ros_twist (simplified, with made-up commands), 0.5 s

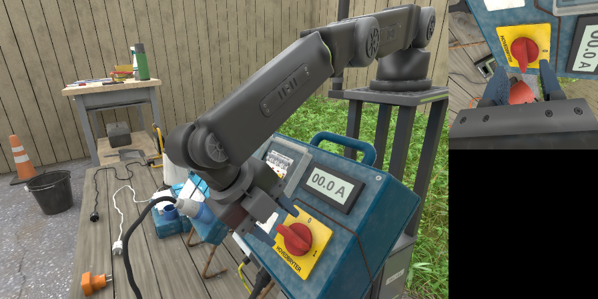R 500 142 411, -61 8 -79, -79 -2 61, 46. Camera 695 407 654, -38 -86 -35, -90 43 -7

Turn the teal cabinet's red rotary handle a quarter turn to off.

twist: {linear: {x: -0.002, y: 0.000, z: -0.011}, angular: {x: -0.02, y: 0.02, z: -0.03}}
gripper: {position: 0.034}
